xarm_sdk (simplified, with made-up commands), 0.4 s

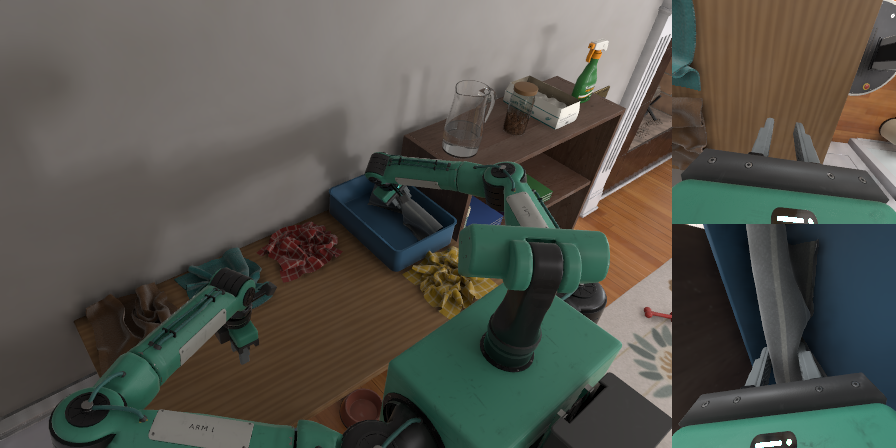R 746 -505 76, 1 -57 -82, 2 82 -57, 36. L 518 219 131, 0 0 -100, -100 7 0, 30. Base. Camera -157 535 1158, 57 -49 -66, -62 -78 4
right.set_servo_cartesian([745.5, -505.0, 76.4, -145.2, 0.9, 179.3])
right.set_gripper_position(280)
left.set_servo_cartesian([518.4, 219.1, 131.5, -179.9, -0.2, -94.2])
left.set_gripper_position(230)
base.move(0.0, 0.0, 0.0)

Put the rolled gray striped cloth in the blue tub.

right.set_servo_cartesian([746.0, -500.8, 60.6, -146.7, 1.1, 179.3])
right.set_gripper_position(241)
left.set_servo_cartesian([518.4, 219.1, 131.4, -179.9, -0.3, -94.2])
base.move(0.0, -0.1, 0.0)
